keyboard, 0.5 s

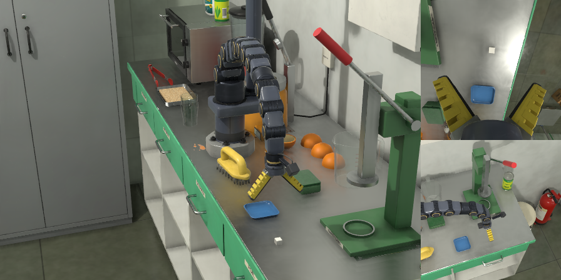R 146 822 1497, 3 99 -10, -96 0 -29, 88. Camera 1834, -1 41 91, 100 3 0

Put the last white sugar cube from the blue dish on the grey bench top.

esc
